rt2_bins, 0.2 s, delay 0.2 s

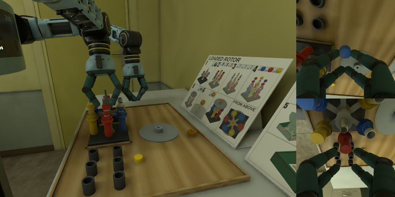R 416 -156 159, 1 -26 -96, 100 -2 2, 30, tips 18 -23 131, 19 23 131, -19 20 130, -19 -20 130. L 527 -2 120, 2 -13 -99, 99 15 0, 18, tips 18 16 131, 19 -18 131, -19 -8 128, -19 5 128. Base. Camera 449 -638 301, 19 94 -28, 98 -21 -3

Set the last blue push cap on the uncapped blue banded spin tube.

0 114 103 136 146 129 129 188 128 128 128 128 128 128 128 128 128 128 128 128 114 99 140 128 128 128 247 128 128 128 128 128 128 128 128 128 128 128 128 128 128 128
